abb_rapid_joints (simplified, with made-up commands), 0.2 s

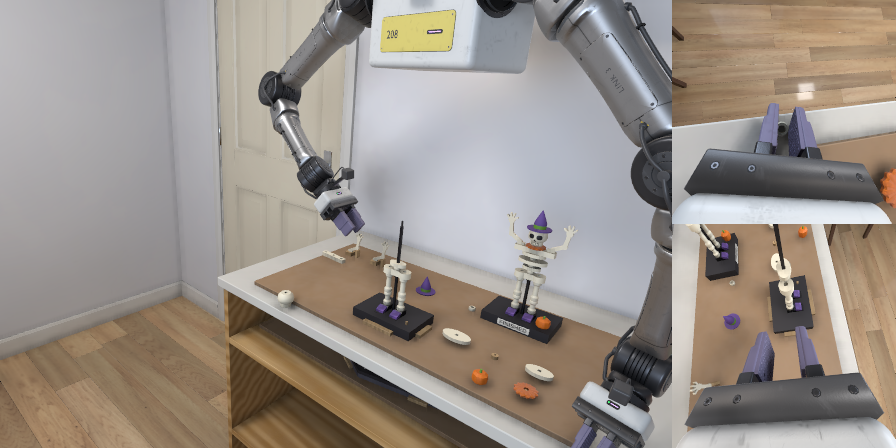R joints 20 53 -97 113 75 -18 111, 117 -124 1009, -20 75 -63, 96 26 1, 30. L joints -2 48 -97 52 -83 -53 -4, 107 502 824, 71 0 -71, 0 -100 0, 16. Torso joints 765. Base. Camera 757 718 1366, -54 -78 -32, -83 56 5
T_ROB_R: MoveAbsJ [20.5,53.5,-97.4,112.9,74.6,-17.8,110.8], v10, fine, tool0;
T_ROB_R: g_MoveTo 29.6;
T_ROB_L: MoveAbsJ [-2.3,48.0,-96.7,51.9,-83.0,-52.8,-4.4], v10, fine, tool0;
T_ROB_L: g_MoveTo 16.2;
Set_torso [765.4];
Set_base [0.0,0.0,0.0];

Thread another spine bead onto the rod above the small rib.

T_ROB_R: MoveAbsJ [20.5,53.5,-97.4,112.9,74.7,-17.7,110.7], v10, fine, tool0;
T_ROB_L: MoveAbsJ [-2.7,53.2,-95.3,61.9,-80.5,-53.1,-10.5], v200, fine, tool0;
T_ROB_L: g_MoveTo 0.0;
Set_base [0.1,-0.3,0.0];
